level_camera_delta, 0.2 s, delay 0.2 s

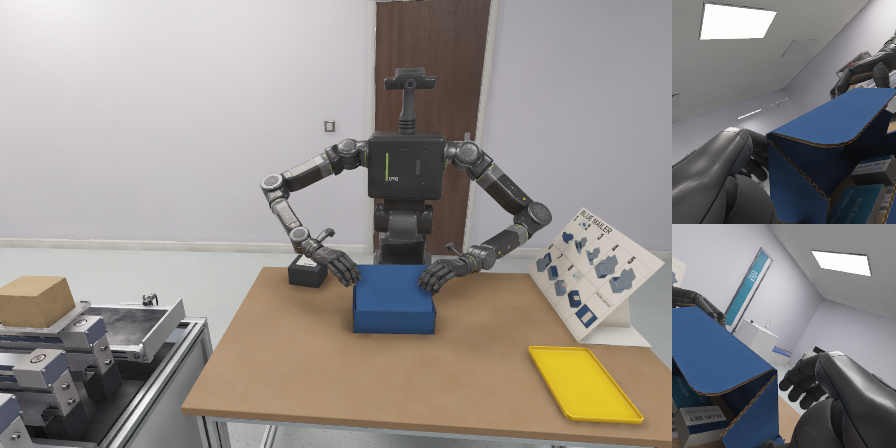R 29 587 987, 52 75 -40, 44 -64 -63, 52, tips 15 15 124, 21 85 126, 4 80 125, -12 78 122, -28 79 110. L 261 607 965, -67 66 -35, 51 75 43, 57, tips 14 -11 125, 21 -83 125, 4 -83 125, -13 -84 122, -27 -86 109. Base. Camera 727, -1 37 93, 100 3 0

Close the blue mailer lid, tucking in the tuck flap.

R501481507522518512514t500491500i500503500m500507500r500510500l500511499 L500501500500500500501t500501500i500502500m500500500r500500500l500500500 B500500500
